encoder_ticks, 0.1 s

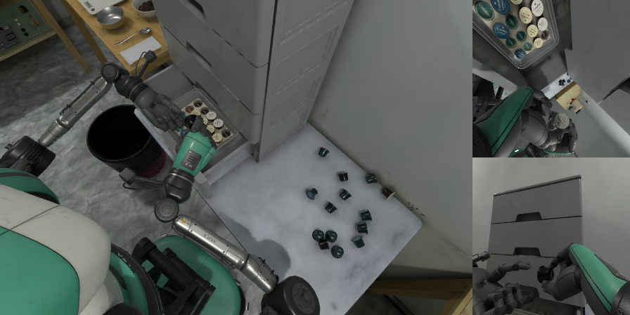R joints 54 23 -77 130 -34 -78 105, 448 102 302, 68 57 -45, 68 -27 69, 12, tips 15 27 124, 15 64 125, 7 45 62, -10 43 55, -22 42 50. L joints 25 50 -8 106 119 -80 109, 454 149 285, -5 -95 30, -10 30 95, 32, tips 15 -14 124, 15 -79 125, 7 -43 74, -10 -40 66, -22 -38 59. Torso joints 235. Base. Camera 235 -205 850, 33 28 -90, 60 -80 -3
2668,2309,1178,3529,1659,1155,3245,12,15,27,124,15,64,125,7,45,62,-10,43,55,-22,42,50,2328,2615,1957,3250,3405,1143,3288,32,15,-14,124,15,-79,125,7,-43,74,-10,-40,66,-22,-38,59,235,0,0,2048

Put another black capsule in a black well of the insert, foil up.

2668,2310,1178,3530,1660,1156,3245,0,17,39,121,16,54,122,7,45,62,-10,44,55,-22,42,50,2332,2613,1953,3255,3402,1147,3294,31,15,-15,124,15,-79,125,7,-43,74,-10,-40,66,-21,-38,59,235,0,0,2048
